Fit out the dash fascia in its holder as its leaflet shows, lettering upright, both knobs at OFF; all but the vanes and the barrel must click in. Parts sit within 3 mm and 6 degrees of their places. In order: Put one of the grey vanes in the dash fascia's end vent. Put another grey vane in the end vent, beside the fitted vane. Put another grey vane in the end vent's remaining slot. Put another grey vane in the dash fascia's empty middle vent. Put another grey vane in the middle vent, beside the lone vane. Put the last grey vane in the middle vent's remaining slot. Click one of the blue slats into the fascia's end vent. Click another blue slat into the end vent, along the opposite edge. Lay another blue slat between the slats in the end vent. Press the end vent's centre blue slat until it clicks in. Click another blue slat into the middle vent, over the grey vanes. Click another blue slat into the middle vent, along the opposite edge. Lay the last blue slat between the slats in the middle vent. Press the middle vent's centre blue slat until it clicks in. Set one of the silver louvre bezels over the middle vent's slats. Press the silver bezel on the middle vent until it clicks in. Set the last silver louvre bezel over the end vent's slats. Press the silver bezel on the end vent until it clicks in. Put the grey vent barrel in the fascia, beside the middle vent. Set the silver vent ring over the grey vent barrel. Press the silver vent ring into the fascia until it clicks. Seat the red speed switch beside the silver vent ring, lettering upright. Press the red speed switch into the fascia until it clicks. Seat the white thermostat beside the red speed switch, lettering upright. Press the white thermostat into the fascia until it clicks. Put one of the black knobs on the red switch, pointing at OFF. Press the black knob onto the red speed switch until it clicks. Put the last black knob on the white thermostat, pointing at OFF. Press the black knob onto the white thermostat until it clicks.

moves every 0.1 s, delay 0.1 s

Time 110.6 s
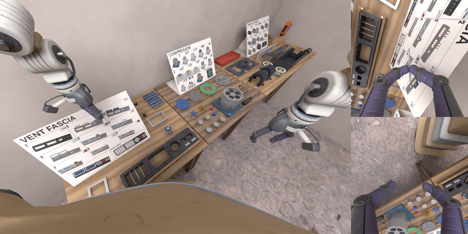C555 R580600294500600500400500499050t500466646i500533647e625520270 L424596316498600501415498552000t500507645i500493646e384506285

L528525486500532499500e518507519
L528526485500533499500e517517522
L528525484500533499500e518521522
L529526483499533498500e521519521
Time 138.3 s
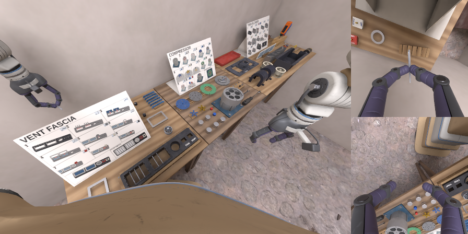C555 R580600294500600500400500499050t500466646i500533647e625520270 L367597337499600501447500415000t500507645i500493645e377521285

L551467483499526499500e503471488
L553467482499528499500e507472491
L552469483499528499500e511473494
L553471483499529499500e515471496
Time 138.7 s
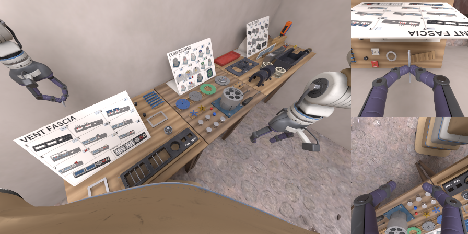C555 R580600294500600500400500499050t500466646i500533647e625520270 L388584331499600501420500440000t500507645i500493645e377509280

L549483484499530499500e514478499
L544497485499532499500e511488503
L538512487499532499500
L535521488499534499500
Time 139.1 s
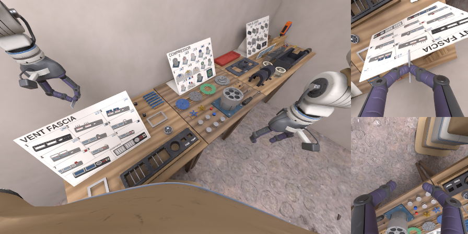C555 R580600294500600500400500499050t500466646i500533647e625520271 L406579326499600501402499479000t500507645i500493645e381500278

L533526488499534499500
L532526489500533499500
L532526489500533499500
L533526488500533499500
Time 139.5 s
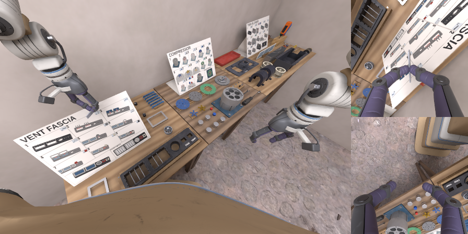C555 R580600294500600500400500499050t500466646i500533647e625520270 L420590321499600500404499526000t500507645i500493645e385502283

L531524489500532499500e512516521
L531524489500532499500
L531526489500533499500
L532525488500533499500
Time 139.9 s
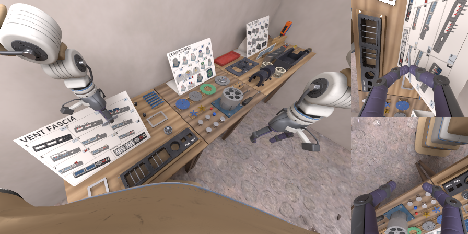C555 R580600294500600500400500499050t500466646i500533647e625520270 L433601317499600500426499567000t500507645i500493645e390507291

L532524488500532499500
L532524487500532498500
L532525487500532498500
L532525486500532498500e530514517
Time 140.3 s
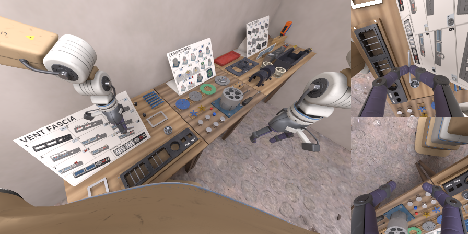C555 R580600294500600500400500499050t500466646i500533647e625520270 L446612312500600500465500594000t500507645i500493645e401512300

L532525486500532497500e532515515
L532524486500532497500
L533525486500533497500
L532524487500532498500
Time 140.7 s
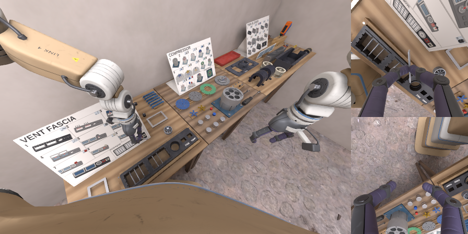C555 R580600294500600500400500499050t500466646i500533647e625520270 L460623307502600498511501599000t500507645i500493645e414519307

L533525486500532498500
L532524486499532497500
L532525486499532497500
L530524488500530497500e536517500
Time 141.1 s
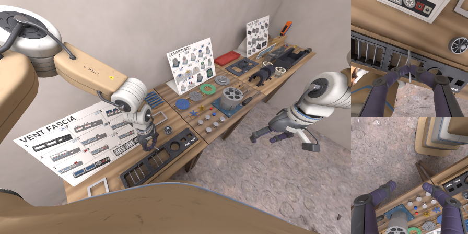C555 R580600294500600500400500499050t500466646i500533647e625520270 L474634302504600495555502583000t500507645i500493645e429527310

L524522490501524498500e530515499
L518520492501518498500e520521498
L509517495500510499500e507522499
L502513498e500518500
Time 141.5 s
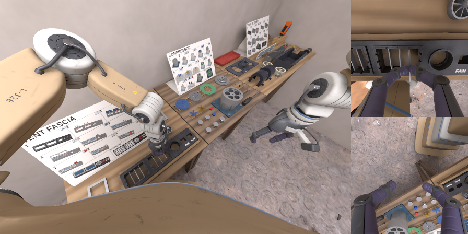C555 R580600294500600500400500499050t500466646i500533647e624520270 L484644298504600494579501562000t500507645i500493645e441535310

L498507499
hold
hold
hold
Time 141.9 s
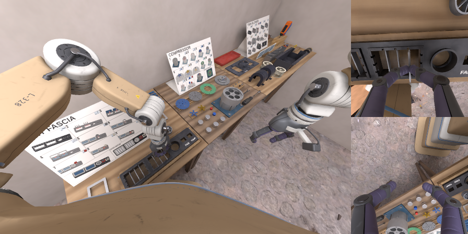C555 R580600294500600500400500499050t500466646i500533647e625520270 L484646298504600494579500561000t500507645i500493645e441540310

hold
hold
L498499499
L497500499
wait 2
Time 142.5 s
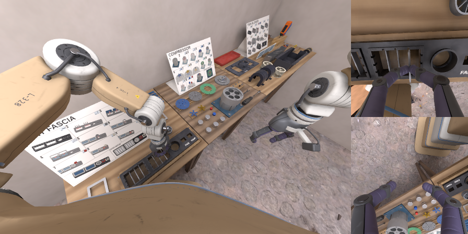C555 R580600294500600500400500499050t500466646i500533647e625520270 L484646298504600494579500561000t500507645i500493645e441540310

hold
L499499500497500503500
L499500501495500506500
L500500501496500505500
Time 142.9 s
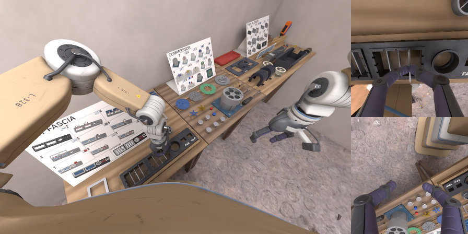C555 R580600294500600500400500499050t500466646i500533647e625520270 L483647298502600491579504561000t500507645i500493645e442540310

L499501500
L499501499
L499502499
hold
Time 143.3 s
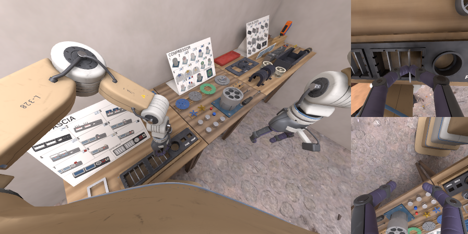C555 R580600294500600500400500499050t500466646i500533647e625520270 L483648298498599489579508561000t500507645i500493645e444541309

hold
hold
L499503499t500493497i500511495
L499506499t500501500i500501500
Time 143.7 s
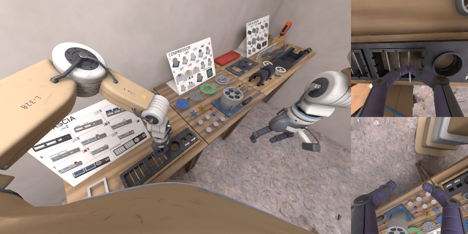C555 R580600294500600500400500499050t500466646i500533647e625520270 L483648298498599489579508561000t500507645i500493645e445541309

L499507499t500502500i500498500
L499506499t500502500i500498500
hold
hold
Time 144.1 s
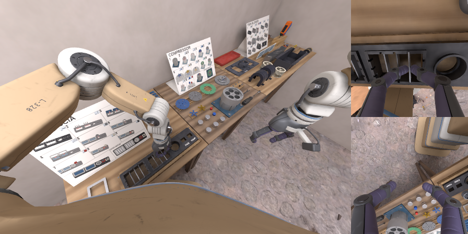C555 R580600294500600500400500499050t500466646i500533647e625520270 L483651298498599489579508561002t500510645i500491646e445543309

hold
L498499499t500502500i500498500
hold
Lt500503500i500497500
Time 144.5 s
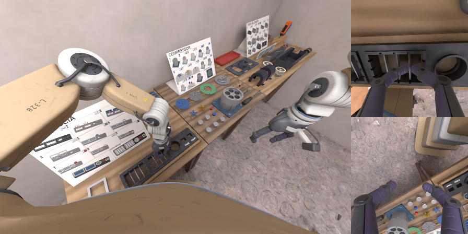C555 R580600294500600500400500499050t500466646i500533647e625520270 L483651298498599489579508561005t500511645i500490646e445544309

Lt500503500i500497500
Lt500503501
Li500498501
hold
L500499499t500502501
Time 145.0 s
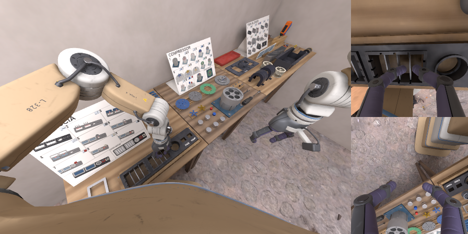C555 R580600294500600500400500499050t500466646i500533647e625520270 L483651298498599489579508561011t500513646i500486647e445544309

hold
Lt500503501
hold
R502500499500499500500t500512500i500488500 L499494499502500500500t500516501i500489500
R508503499500497500500e504498494 L499485499505500499500t500526500i500481500
R518507499500494500500t500512500i500488500e508495487 L493473500507500499500t500527499
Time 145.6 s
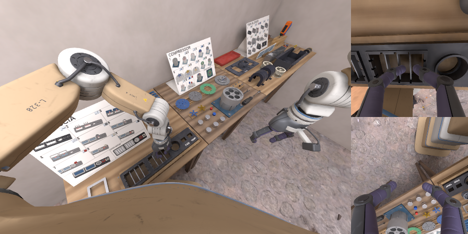C555 R580600294500600500400500498045t500469646i500531647e625520270 L483651298498599490579508561016t500517646i500484647e445543309

R526510500501492500500t500508500i500491500e512497482 L483463501508500499500t500524499
R528512500501491500500t500509497i500487496e512501482 L470459502506500500500t500503500
R525510499500492500500t500504500i500496500e510503485 L459460504t500493501
R519507499500494499500t500506498i500491497 L452461506500500500500t500491501
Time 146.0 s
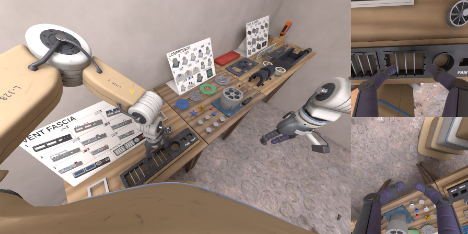C555 R590605294499600500401499488016t500484645i500516646e629520263 L477638299500600500579500561060t500543645i500467647e438532310

R513504500501496499500t500516494i500478490 L449461506t500494501
R507502499501497500500t500503499i500495499 L450462506t500497500
R503500499500499500500t500508497i500489495 L451461506t500499500
Rt500494503i500509504 L453462505
